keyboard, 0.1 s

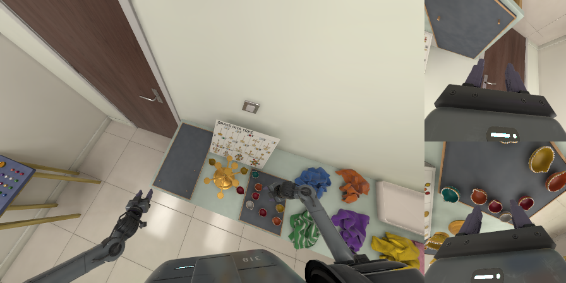R 355 949 18, -12 99 -5, 40 0 -92, 62. L -370 838 20, -6 74 67, -100 0 -10, 47. Base. Head -6 69. Camera 1078, 0 93 36, 100 0 0

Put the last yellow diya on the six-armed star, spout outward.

R> d16 f7 s15 q4 l1
